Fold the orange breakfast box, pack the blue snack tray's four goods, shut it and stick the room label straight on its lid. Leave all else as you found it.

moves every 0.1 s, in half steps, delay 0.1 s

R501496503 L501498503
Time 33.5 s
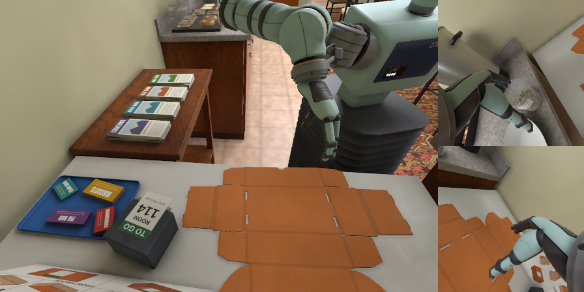C541 R545576338500600500518500402081t513490603i518589604m503590605e510535428 L647562333500600500482500598080t513510603i518411604m503410605e715512377

R501498503
L503498502
R503498502e497486493 L503498502e499496497
Re495474492 Le497490498
Re495468492 Le497488498
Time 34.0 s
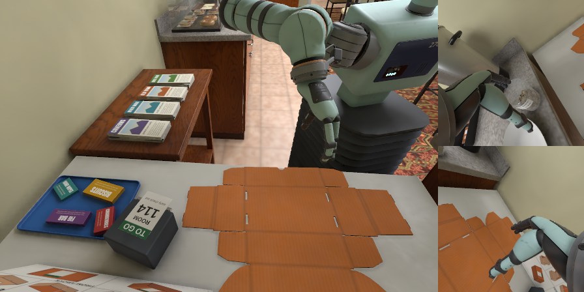C541 R545576338501600500518500402081t513490603i518589604m503590605e510532428 L647562332500600500482500598080t513510603i518411604m503410605e715510377

Re495468492 L502502504e497490498
Re495464490 Le497488498
R502500501e493460489 L502500501e497486498
Re494458487 Le496484500
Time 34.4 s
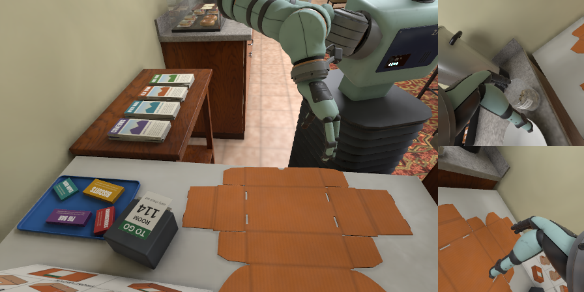C541 R545576338501600500518500402081t513490603i518589604m503590605e508524427 L647562333500600500482500598080t513510603i518411604m503410605e714507377

R501498503e494458487 Le496484500
Re495456485 Le496484500
Re496454484 Le496484500
Re496458484 Le496486500
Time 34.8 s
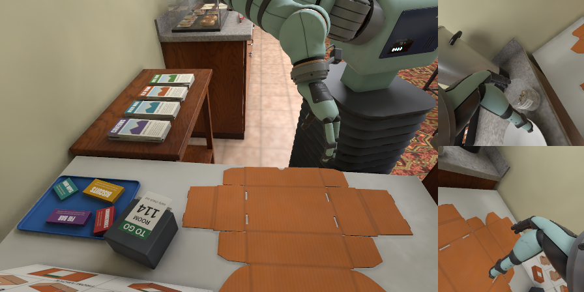C541 R545576338501600500518500402081t513490603i518589604m503590605e507515425 L647562333500600500482500598080t513510603i518411604m503410605e713503377

Re496462484 Le496486500
Re497462482 Le496486500
Re497462482 L501496503e496484500
R502494504e497464482 L502496504e496486500
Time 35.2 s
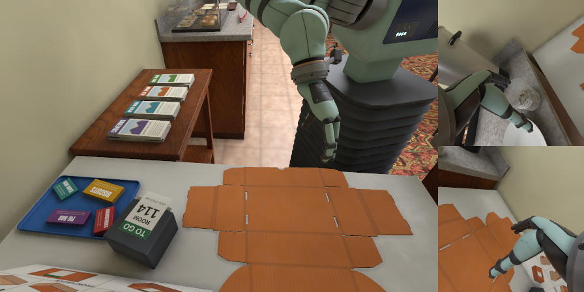C541 R545576338501600500518500402081t513490603i518589604m503590605e507506421 L647562333500600500482500598080t513510603i518411604m503410605e712499377

R502494504e499470483 Le496488500
Re499476486 Le496492500
L502496501
R502494501e501488494 Le497496501
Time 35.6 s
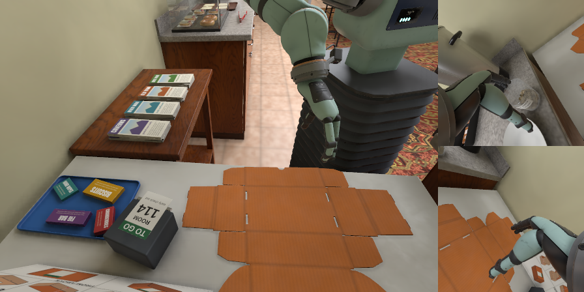C541 R545576338501600500518500402081t513490603i518589604m503590605e506501419 L647562333500600500482500598080t513510603i518411604m503410605e712497377

Re500490496 Le497496501
hold
hold
hold
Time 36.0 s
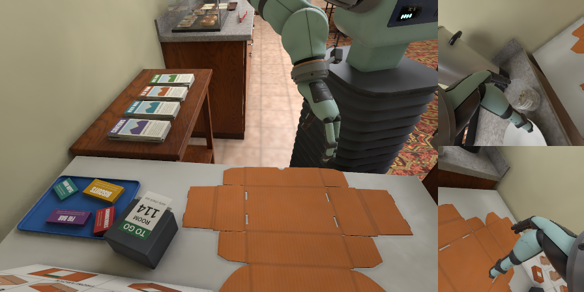C541 R545576338501600500517500402081t513490603i518589604m503590605e507500418 L647562333500600500482500598080t513510603i518411604m503410605e711496377

hold
hold
B500499499
B498493497
B495484495
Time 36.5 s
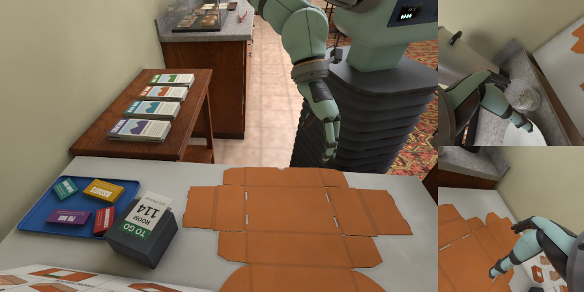C541 R545576338500600500517500402081t513490603i518589604m503590605e505500419 L646562333500600500482500598080t513510603i518411604m503410605e710496377

B493475491
B490466487
B488458485
B486451482
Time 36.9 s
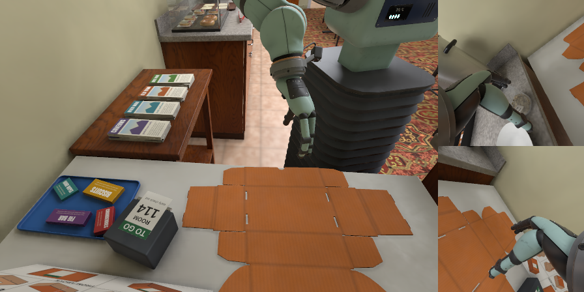C541 R529576343500600500514500401081t513490603i518589604m503590605e489500425 L630562334500600500486500599080t513510603i518411604m503410605e692496376

B484446480
B482442478
B481437477
B481435476
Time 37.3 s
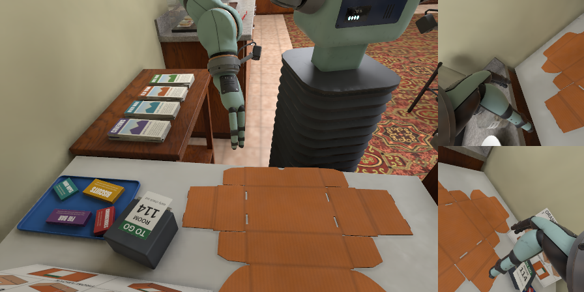C541 R497576353500600500508500400081t513490603i518589604m503590605e462500438 L597562337500600500492500600080t513510603i518411604m503410605e661496376

B480435476
B480436476
B482438477
B483442479
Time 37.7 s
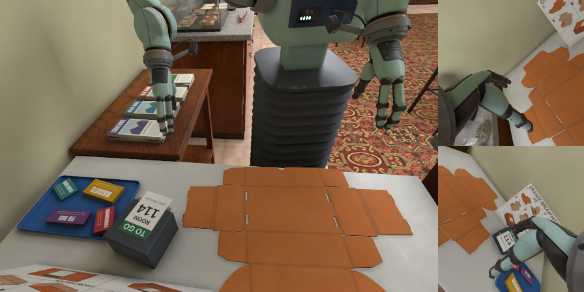C541 R459576367501600500500500400081t513490603i518589604m503590605e432500455 L558562345501600500499500600080t513510603i518411604m503410605e626496378

B484447480
B486453482
B488460485
B490468488
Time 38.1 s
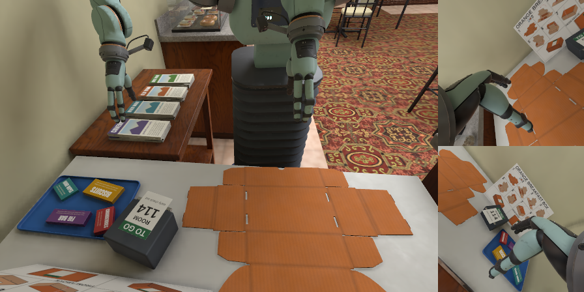C541 R432576380501600500495500400081t513490603i518589604m503590605e411500468 L529562352500600500505500600080t513510603i518411604m503410605e601496381

B493476492
B496485495
hold
hold
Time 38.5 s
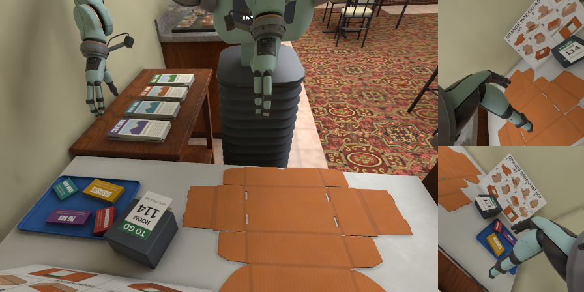C541 R421576386501600500492500400081t513490603i518589604m503590605e404500473 L517562356501600500507500600080t513510603i518411604m503410605e593496383

hold
L502496504
hold
hold
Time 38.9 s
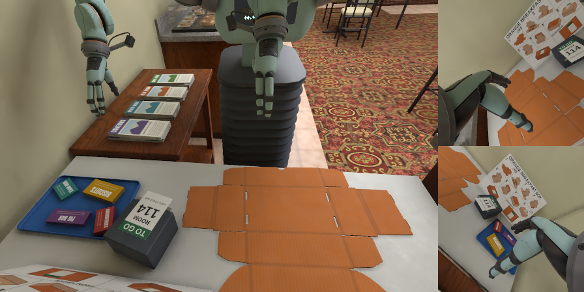C541 R422576386500600500493500400081t513490603i518589604m503590605e404500473 L519562355500600500507500600080t513510603i518411604m503410605e592496383

hold
R503496502
hold
hold
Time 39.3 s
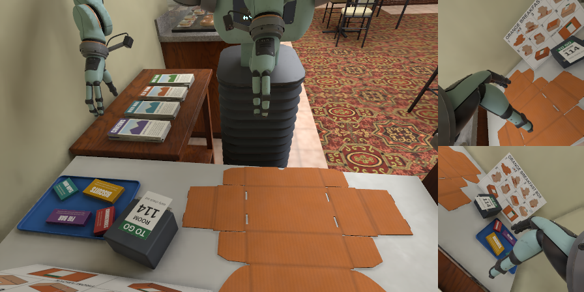C541 R421576386501600500492500400081t513490603i518589604m503590605e404500473 L518562355500600500507500600080t513510603i518411604m503410605e592496383

hold
R500498496501498503500
R500500481502494508500
R503502460503490514500
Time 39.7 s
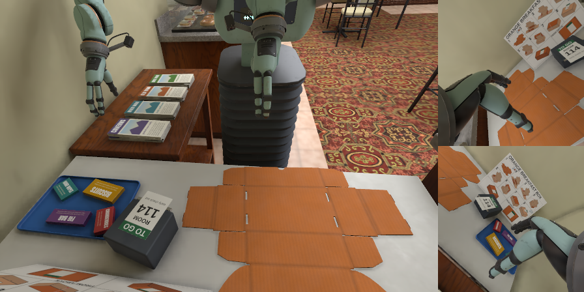C541 R421576385499600501494501400081t513490603i518589604m503590605e403500470 L518562355500600500507500600080t513510603i518411604m503410605e592496383

R511506439505484519500
R524508418505480522500
R540512403504478524500e504536385
R560520394504476521500e512552381
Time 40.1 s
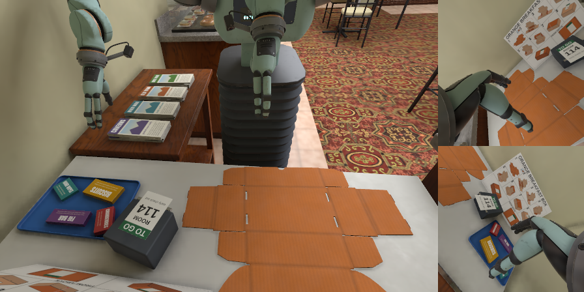C541 R424578369484599504506505400081t513490603i518589604m503590605e403504449 L518562355500600500507500600080t513510603i518411604m503410605e592496383

R582530393504476516500e525570375 Le498502499
R602534398502476513500e539580378
R617540412503480507500e551594388
R624546428504484500500e562604402
